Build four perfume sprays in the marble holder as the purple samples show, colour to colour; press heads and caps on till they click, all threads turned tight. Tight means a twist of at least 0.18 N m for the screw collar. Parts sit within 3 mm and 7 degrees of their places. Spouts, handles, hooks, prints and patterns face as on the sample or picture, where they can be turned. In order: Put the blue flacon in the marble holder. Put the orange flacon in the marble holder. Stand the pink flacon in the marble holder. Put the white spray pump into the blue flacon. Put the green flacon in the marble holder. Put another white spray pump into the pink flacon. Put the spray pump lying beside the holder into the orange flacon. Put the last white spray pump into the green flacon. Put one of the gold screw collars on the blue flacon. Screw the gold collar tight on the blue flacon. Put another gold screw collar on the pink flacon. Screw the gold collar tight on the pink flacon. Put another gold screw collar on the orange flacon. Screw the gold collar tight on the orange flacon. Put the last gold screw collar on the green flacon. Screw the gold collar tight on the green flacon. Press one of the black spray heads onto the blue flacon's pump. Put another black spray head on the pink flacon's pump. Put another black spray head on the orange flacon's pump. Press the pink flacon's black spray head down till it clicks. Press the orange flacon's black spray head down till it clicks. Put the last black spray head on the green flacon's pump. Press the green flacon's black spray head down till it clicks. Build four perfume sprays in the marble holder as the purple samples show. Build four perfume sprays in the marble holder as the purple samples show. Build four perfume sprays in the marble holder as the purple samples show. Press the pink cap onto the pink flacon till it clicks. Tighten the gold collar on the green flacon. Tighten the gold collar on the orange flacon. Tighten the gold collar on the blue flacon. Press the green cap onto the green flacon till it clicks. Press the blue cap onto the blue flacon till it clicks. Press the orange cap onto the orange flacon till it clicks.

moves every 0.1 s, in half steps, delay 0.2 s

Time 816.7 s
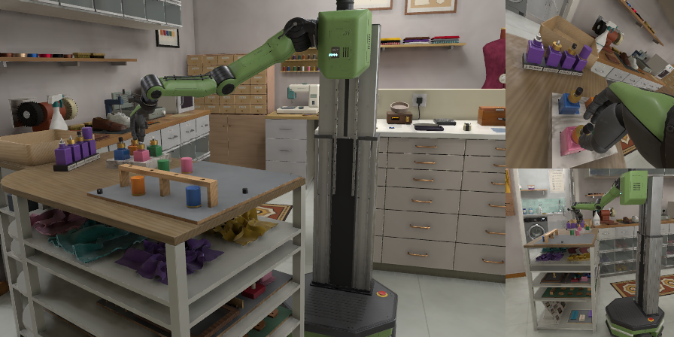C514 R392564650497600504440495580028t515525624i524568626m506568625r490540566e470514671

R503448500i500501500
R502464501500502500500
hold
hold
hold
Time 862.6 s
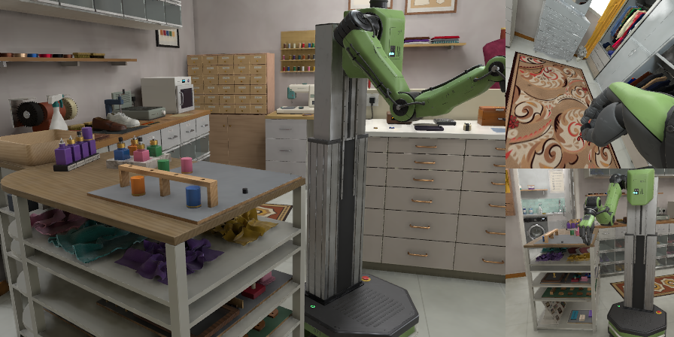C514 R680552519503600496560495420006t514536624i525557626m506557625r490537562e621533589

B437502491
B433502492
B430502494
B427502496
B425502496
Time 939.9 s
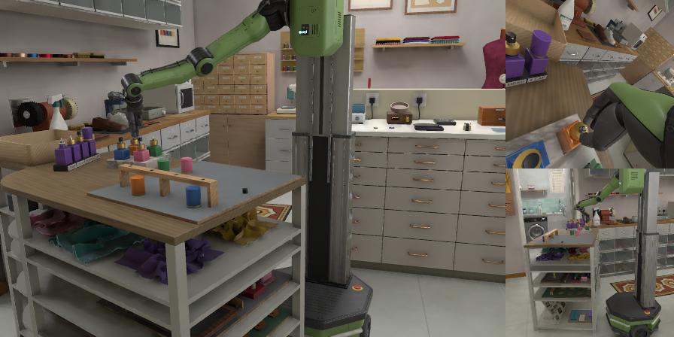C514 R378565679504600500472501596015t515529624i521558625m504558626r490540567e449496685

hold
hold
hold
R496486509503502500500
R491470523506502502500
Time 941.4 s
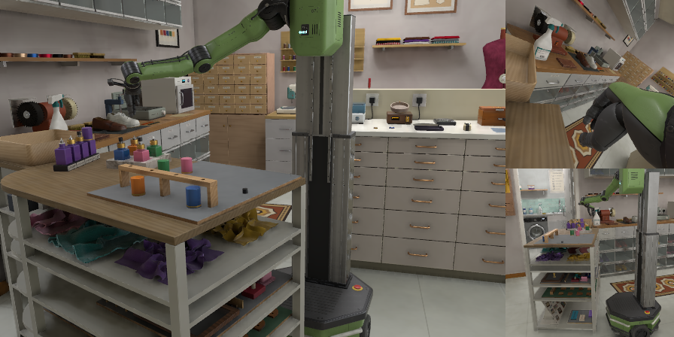C514 R369546707493597523474476594015t515529624i521558625m504558626r490540567e445493705

R494480525509496504500
hold
hold
hold
R502500501
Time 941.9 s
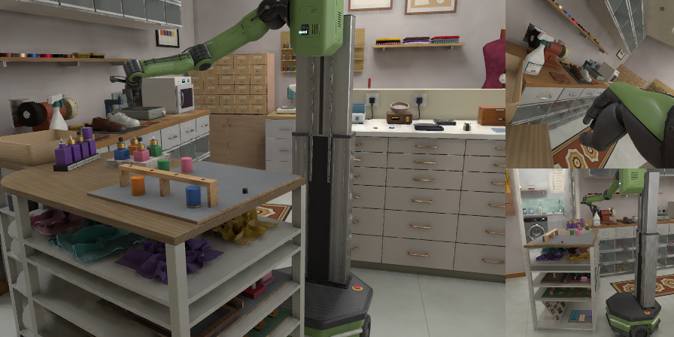C514 R367540716488594533472465590015t515529624i521558625m504558626r490540567e445491712

R502500501500500500500i500501500
Rt514504500i501513502m500506502r500500501
Rt539523492i503543499m500531506r500501518
Rt548542477i504562487m500561499r497523546
Rt533555462i504565471m501578479r494574546
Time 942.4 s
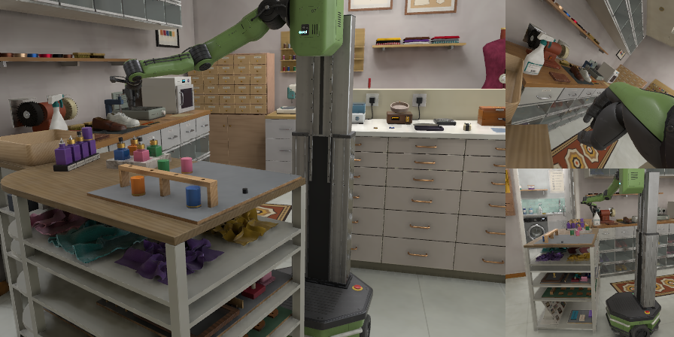C514 R367540716488594533473465590019t525531624i522568627m504563627r490540568e445491712

Rt501555457i502540475r493599510
Rt488534473i501518485m501526483r496575483
Rt489513491i501506493m500509491
Rt493504499m500507492r500510491
Rt496502499
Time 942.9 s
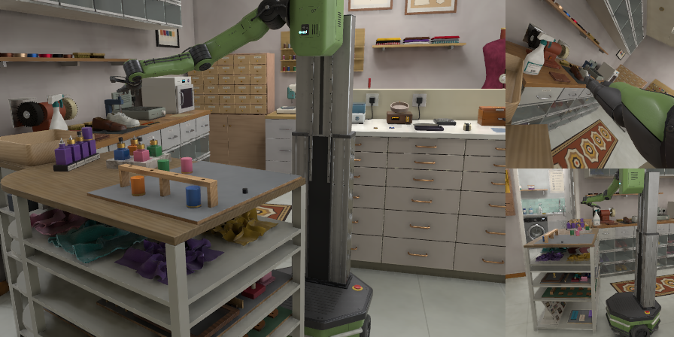C514 R367540716488594533473465590028t560602575i526641599m504647609r482639603e445491712

Rm500503497 B496500508
Rr500501499 B488500522
Rr500499500 B479499540
R504498501r500499500 B472499554
B466498565
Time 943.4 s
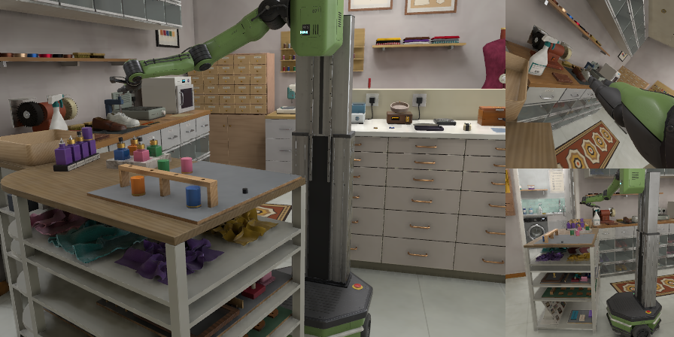C514 R367540711487594532469465589030t555604574i527643597m504654602r482646597e446491711

R504498498 B462498571
B461497576
B461497575
B463497570
B468498560
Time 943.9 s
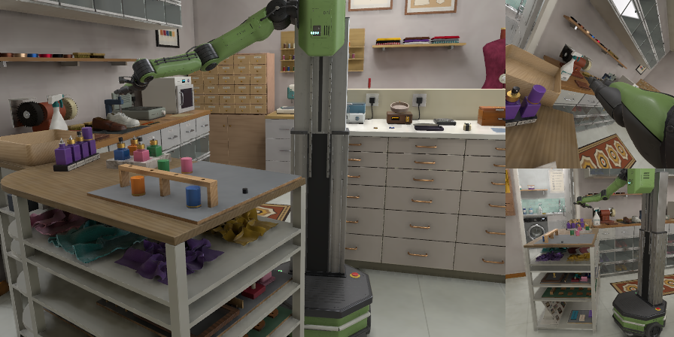C514 R376540680479594528449465579030t555604574i527643597m504653602r483645597e451492700

B474499548
R497500500 B482499534
B490499519
B497500512
R498502499 B500500519
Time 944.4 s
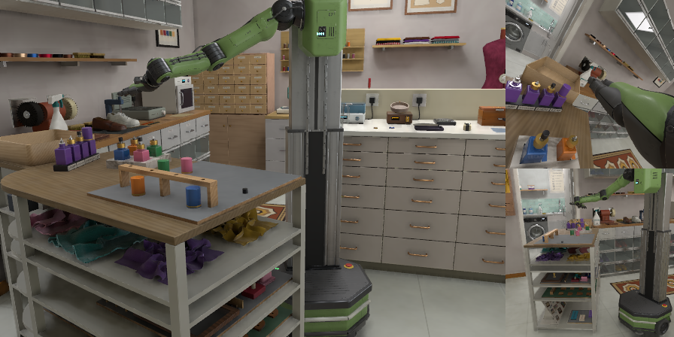C514 R387539661475594524436465568030t555604574i527643597m504653602r483645597e458492691

R500500497 B501500532
B500500537
B500500525
hold
R498500506
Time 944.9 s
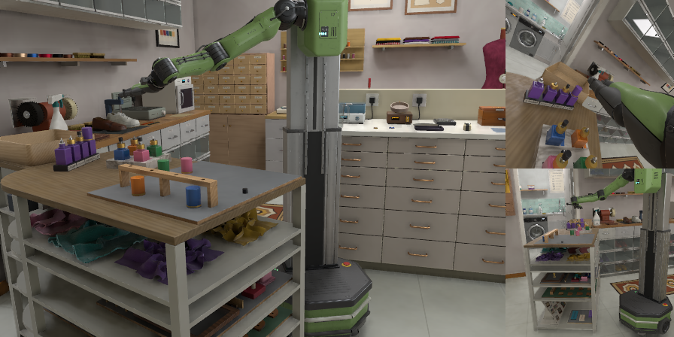C514 R394540644473594522430465562030t555604574i527643597m504653602r483645597e462491683

hold
hold
R501500498
hold
hold
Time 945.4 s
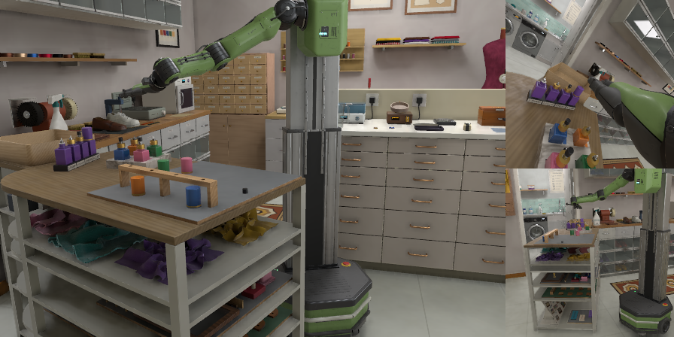C514 R394540644473594522430465562030t555604574i527643597m504653602r483645597e463491681

hold
R498498503
R489484509504498505500
R476466520509496511500
R464446534513492519500
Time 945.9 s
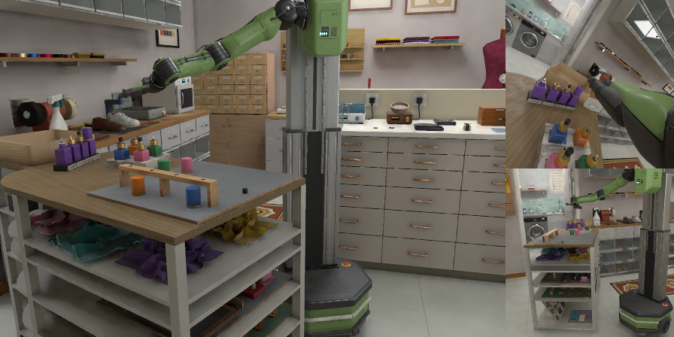C514 R394539644473594522430465562030t555604574i527643597m504653602r483645597e463491681

R458432539517490521500
R460428533518490523500
R467430526518488523500
R477440516516490519500
R484450509514490515500
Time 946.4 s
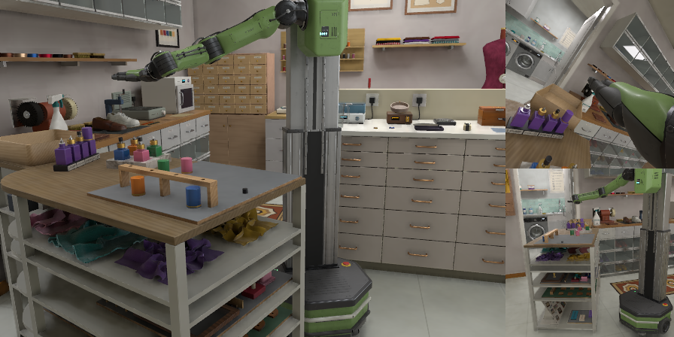C514 R384524652455584531433446551030t555604574i527643597m504653602r483645597e457485689

R492462504511492512500
R495472504509494509500
R496484502
R500494500502498501500
hold
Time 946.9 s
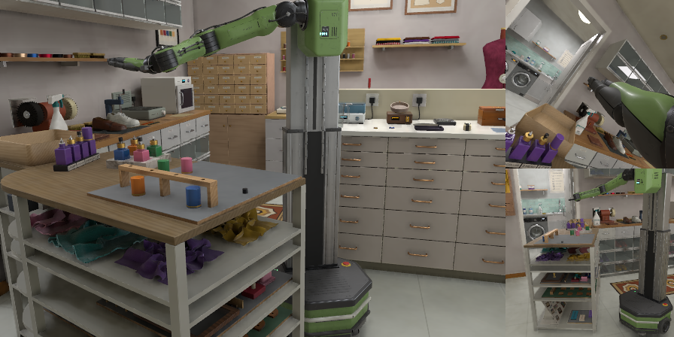C514 R380513654444575535436434540030t555604574i527643597m504653602r483645597e453478694

hold
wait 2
R499500502
hold
hold
R502500501500500500500
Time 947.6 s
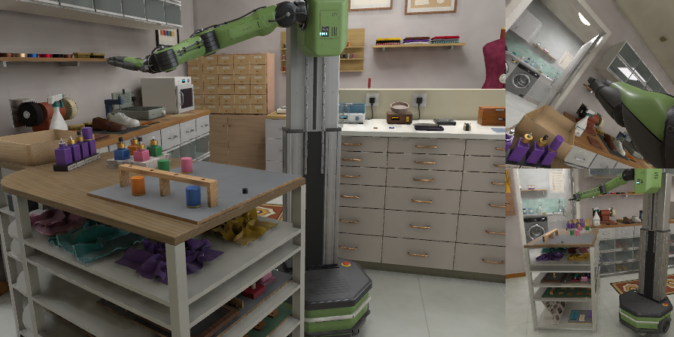C514 R380513654443575535436433539030t555604574i527643597m504653602r483645597e453478694

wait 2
R502502501
R502508501e500508500
R500518500e500518500
R500528500e500530500
R500536500e500538500
R501544498e500542500
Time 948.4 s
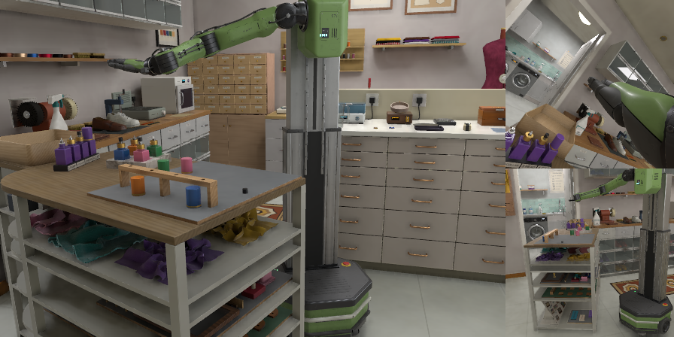C514 R380516655443575535436433539030t555604574i527643597m504653602r483645597e453479694

R501552498e502550501
R500554500e502552501
R500552500e500550500
R500546500e500548500
R501548498e500548500
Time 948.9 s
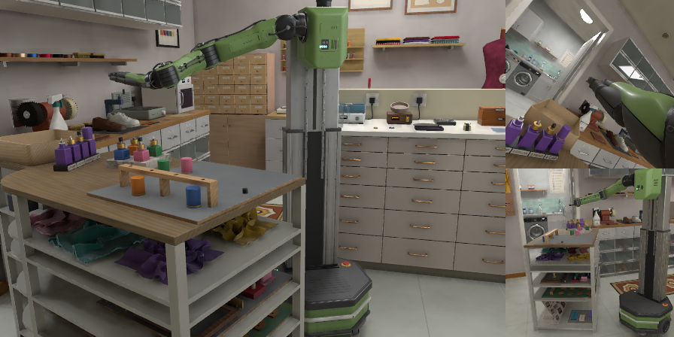C514 R380528655444575535436434539030t555604574i527643597m504653602r483645597e453491694

R501546498e500548500
R501548498e500548500
R500546500e500546500
R500546500e500548500
R500550500e500548500
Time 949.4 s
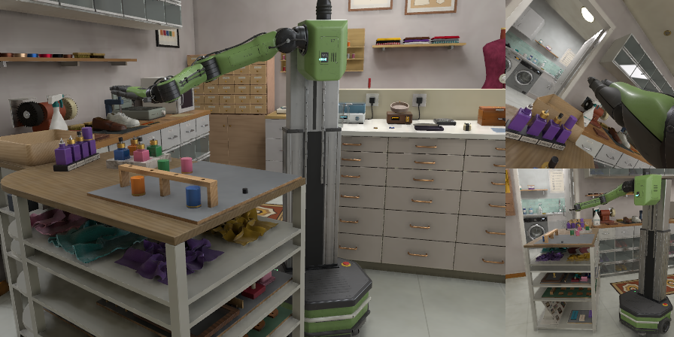C514 R380541655444575535436434539030t555604574i527643597m504653602r483645597e453503694

R500550500e500548500
R500550500e500548500
R501546498e500548500
R501548498e500548500
R501548498e500548500
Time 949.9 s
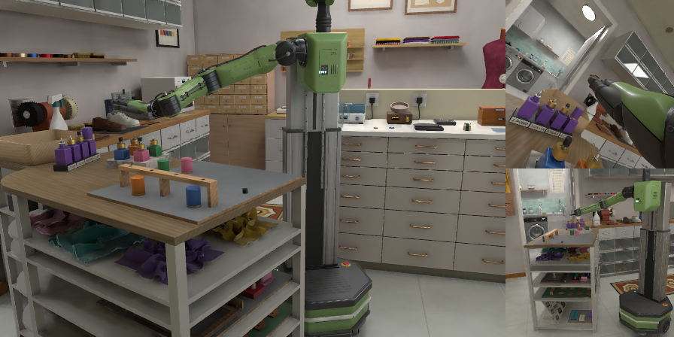C514 R380553655444575535436433539030t555604574i527643597m504653602r483645597e453516694

R500550500e500548500
R500546500e500546500
R500548500e500548500
R501546498e500546500
R501546498e500546500
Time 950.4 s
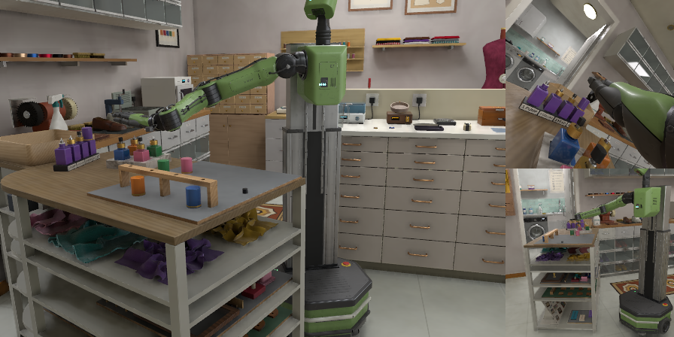C514 R380566655444575535436433539030t555604574i527643597m504653602r483645597e453528694

R500538500e498544499
R500530500e498536499
R500520500e498524499
Re498512499
hold
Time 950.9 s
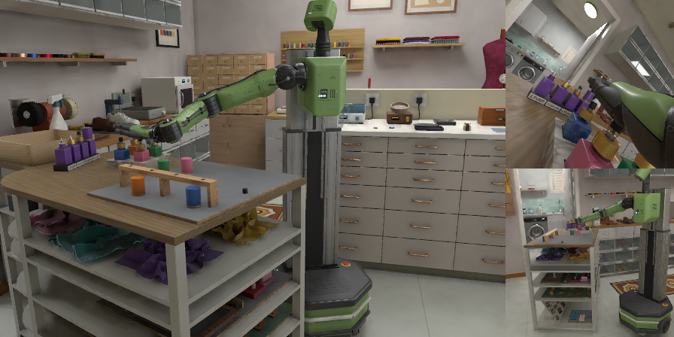C514 R380576654443574535437433539030t555604574i527643597m504653602r483645597e453539694

hold
hold
R501508498496502499500
R501514496490504500500
R501514496491502499500
R501510498
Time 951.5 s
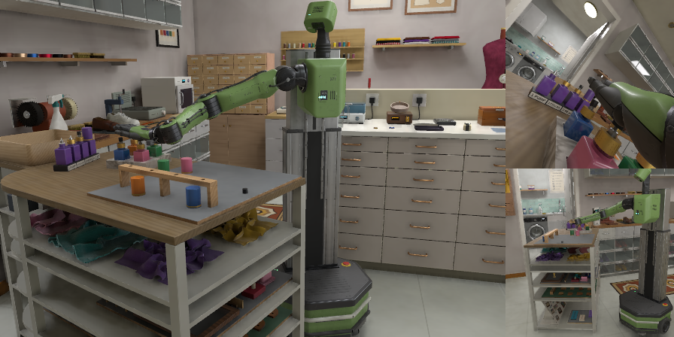C514 R380577654444575535437434540030t555604574i527643597m504653602r483645597e453541694

R502504501
R502504501
hold
hold
hold
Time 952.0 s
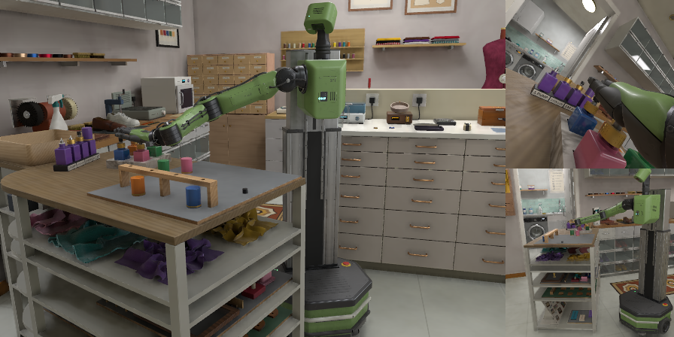C514 R380579654444576533437436543030t555604574i527643597m504653602r483645597e453543693

R502502501
R502506501501498498500
R502508501
R500508500
R499508502498498499500
R499510502
